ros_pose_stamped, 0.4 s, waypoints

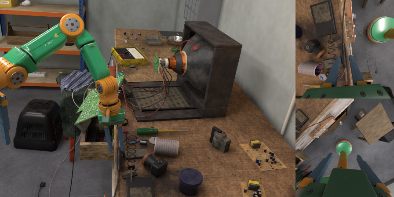R 279 6 291, 0 0 -100, 0 -100 0, 80. L 273 414 71, 15 8 -99, -73 -67 -16, 28. Camera 840 -201 706, -53 71 -47, 77 63 8
right_pose: {position: {x: 0.2787, y: 0.0056, z: 0.2908}, orientation: {x: 1.000, y: 0.000, z: -0.001, w: 0.001}}
right_gripper: {position: 0.0800}
left_pose: {position: {x: 0.2732, y: 0.4143, z: 0.0709}, orientation: {x: -0.911, y: 0.403, z: -0.049, w: 0.068}}
left_gripper: {position: 0.0275}

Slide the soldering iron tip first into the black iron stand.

right_pose: {position: {x: 0.2789, y: 0.0059, z: 0.2906}, orientation: {x: 1.000, y: 0.000, z: 0.000, w: 0.000}}
left_pose: {position: {x: 0.2829, y: 0.4210, z: 0.0174}, orientation: {x: -0.909, y: 0.407, z: -0.051, w: 0.071}}
